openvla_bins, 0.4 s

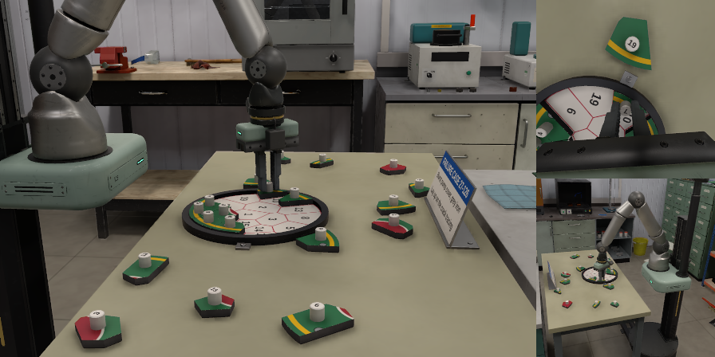R 1 10 1113, 2 96 28, 91 -14 39, 16. Base. Camera 354, -2 -96 -28

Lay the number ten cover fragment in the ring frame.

128 128 128 128 128 128 72 128 128 128
